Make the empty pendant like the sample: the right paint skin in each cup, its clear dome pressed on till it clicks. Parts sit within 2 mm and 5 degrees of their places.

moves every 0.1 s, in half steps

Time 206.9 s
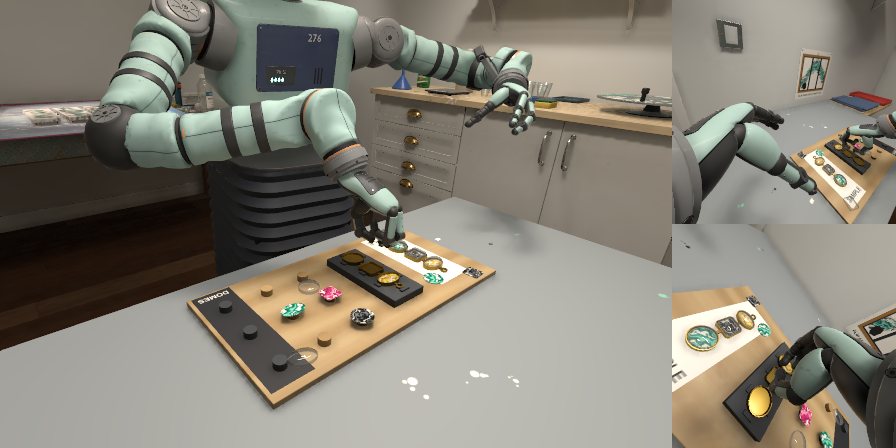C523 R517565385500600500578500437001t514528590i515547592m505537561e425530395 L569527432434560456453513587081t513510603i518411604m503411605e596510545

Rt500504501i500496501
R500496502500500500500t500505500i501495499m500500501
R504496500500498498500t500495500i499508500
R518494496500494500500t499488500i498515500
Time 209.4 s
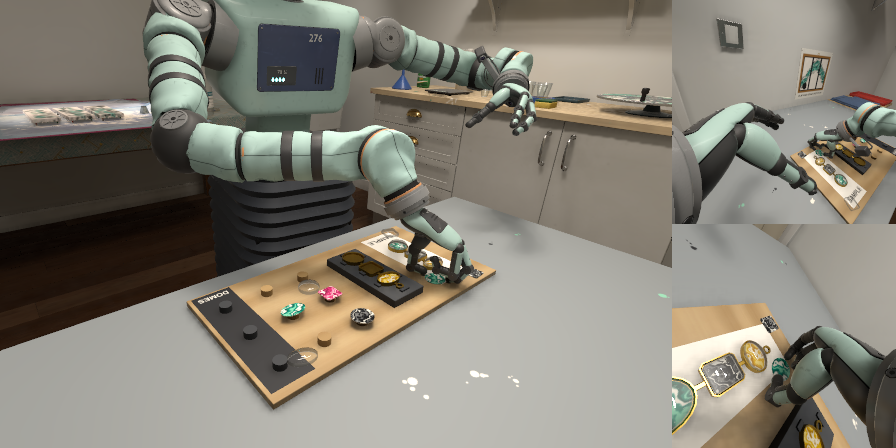C523 R540577382500600500588500452015t514520590i514559591m505537563e445532400 L569527432434560456453513587081t513510603i518411604m503411605e596510545

Rt501502500i501495500
Rt501500500i500497500
Ri500497499m500500499
Rt500504498i501494497m500500497
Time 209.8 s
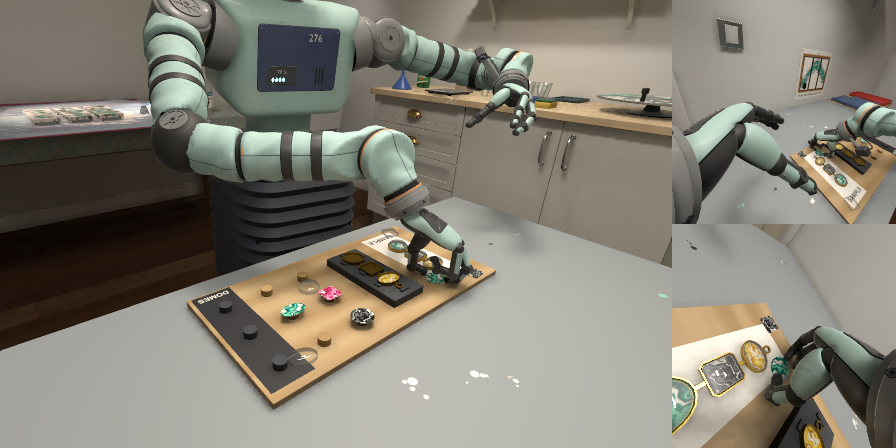C523 R540577382500600500588500452015t515520591i514558591m505537562e445532400 L569527432434560456453513587081t513510603i518411604m503411605e596510545

Rt500508497i502491496
Rm500500497
R496490502t500509497i501490497m500500497
R492480502i501490497
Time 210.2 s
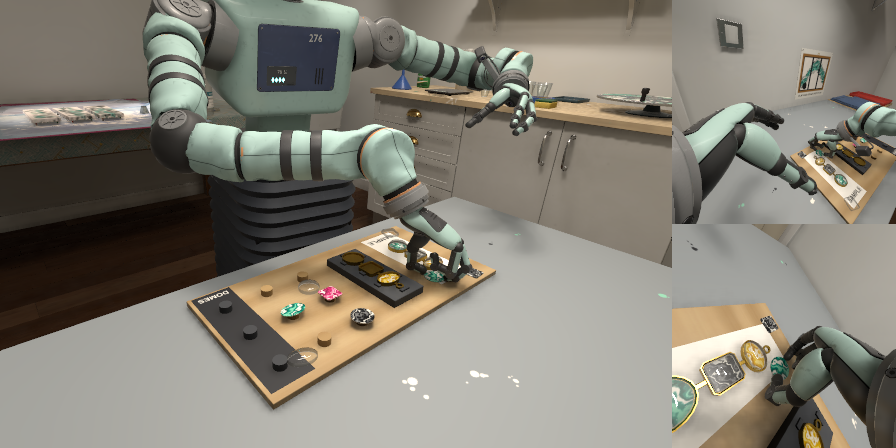C523 R539576382500600500588500452015t514520591i514557591m505537558e445532400 L569527432434560456453513588081t513510603i518411604m503411605e596510545

R474468506t500506498i501493498m500500497
R448464512t500504499i501495499
R418466520500500498500t500504498i501495498m500500497
R398472524t500505498i501494498
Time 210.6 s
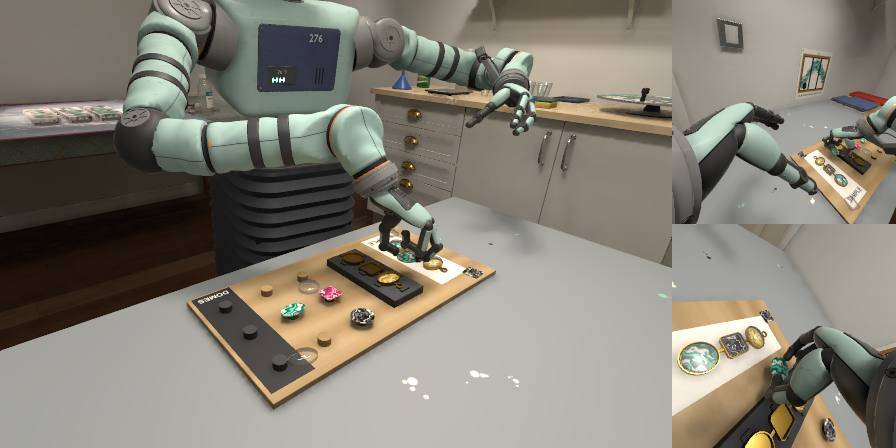C523 R526569385501600500588499452015t514520591i514557592m505537555e433531397 L569527432434560456453513588081t513510603i518411604m503411605e596510545

R404480522t500506497i501493497m500500498
R422490518t500507497i501492497m500501498
R446498512t500508497i501491496
R464502508t501509497i502490496
